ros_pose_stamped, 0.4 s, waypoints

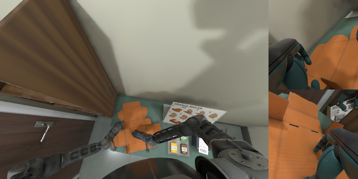R 119 -16 837, 1 -1 -100, 50 87 0, 42, tips 14 11 124, 15 91 126, 6 43 73, -10 41 64. L 229 108 922, 20 -19 -96, -70 66 -28, 24, tips 16 -20 107, 16 -74 108, 6 -44 75, -10 -40 66. Base. Head -12 69. Camera 215 -11 1811, 35 -8 -93, -21 -98 0
right_pose: {position: {x: 0.1187, y: -0.0164, z: 0.8369}, orientation: {x: 0.256, y: 0.967, z: -0.003, w: 0.008}}
right_gripper: {position: 0.0417}
right_thumb: {thumb_x: 0.0135, thumb_y: 0.0106, thumb_z: 0.1241}
right_index: {index_x: 0.0145, index_y: 0.0912, index_z: 0.1255}
right_middle: {middle_x: 0.0060, middle_y: 0.0434, middle_z: 0.0728}
right_ring: {ring_x: -0.0098, ring_y: 0.0407, ring_z: 0.0643}
left_pose: {position: {x: 0.2288, y: 0.1081, z: 0.9218}, orientation: {x: -0.391, y: 0.909, z: -0.130, w: 0.054}}
left_gripper: {position: 0.0237}
left_thumb: {thumb_x: 0.0163, thumb_y: -0.0200, thumb_z: 0.1065}
left_index: {index_x: 0.0164, index_y: -0.0738, index_z: 0.1077}
left_middle: {middle_x: 0.0062, middle_y: -0.0436, middle_z: 0.0745}
left_ring: {ring_x: -0.0102, ring_y: -0.0403, ring_z: 0.0664}
base: {forward: 0.0000, left: 0.0000, turn_left: 0.000}
head: {pan: -0.211, tilt: 1.201}

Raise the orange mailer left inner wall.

right_pose: {position: {x: 0.1174, y: -0.0239, z: 0.8262}, orientation: {x: 0.258, y: 0.966, z: -0.001, w: 0.013}}
right_gripper: {position: 0.0505}
right_thumb: {thumb_x: 0.0152, thumb_y: 0.0022, thumb_z: 0.1247}
right_index: {index_x: 0.0148, index_y: 0.0911, index_z: 0.1256}
right_middle: {middle_x: 0.0061, middle_y: 0.0434, middle_z: 0.0725}
right_ring: {ring_x: -0.0098, ring_y: 0.0406, ring_z: 0.0644}
left_pose: {position: {x: 0.2214, y: 0.1245, z: 0.9161}, orientation: {x: -0.393, y: 0.909, z: -0.129, w: 0.053}}
left_gripper: {position: 0.0235}
left_thumb: {thumb_x: 0.0169, thumb_y: -0.0199, thumb_z: 0.1068}
left_index: {index_x: 0.0168, index_y: -0.0744, index_z: 0.1079}
left_middle: {middle_x: 0.0062, middle_y: -0.0433, middle_z: 0.0748}
left_ring: {ring_x: -0.0102, ring_y: -0.0404, ring_z: 0.0664}
